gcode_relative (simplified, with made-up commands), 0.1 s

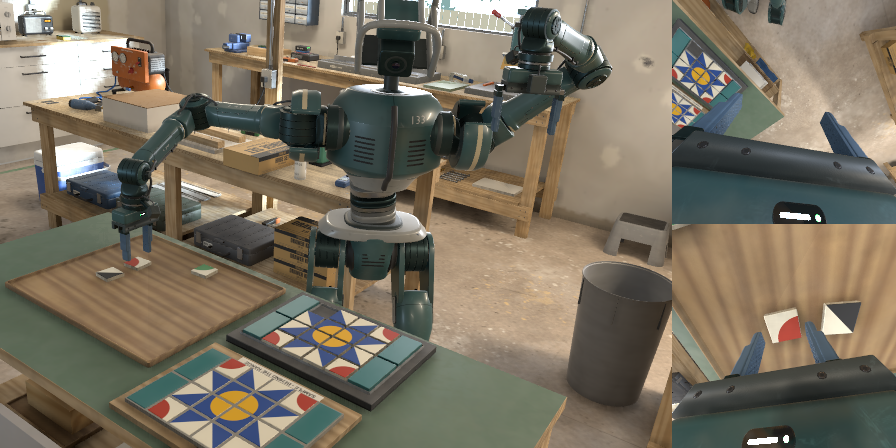R 162 -615 46, 0 -1 -100, 84 -55 0, 57. L 349 242 458, 1 0 -100, 0 100 0, 110. Base. Camera 1681 -238 750, -93 7 -37, 5 100 7

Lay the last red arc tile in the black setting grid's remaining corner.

T1 G91 G1 X-0.2 Y0.1 Z-1.9
